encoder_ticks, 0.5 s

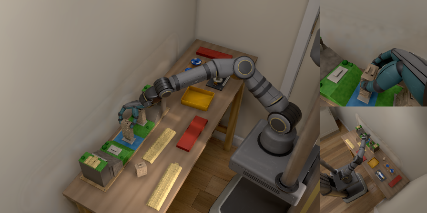R joints 4 50 62 75 122 -32 -111, 550 392 107, -9 56 -82, 99 15 0, 35, tips 13 14 104, 18 62 105, 3 62 105. Torso joints 408. Base. Camera -119 992 1095, 45 -54 -71, -78 -62 -2
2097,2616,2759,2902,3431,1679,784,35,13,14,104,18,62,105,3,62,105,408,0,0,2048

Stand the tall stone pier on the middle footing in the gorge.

2101,2625,2759,2910,3425,1696,776,21,15,27,102,18,54,103,3,58,104,408,0,0,2048
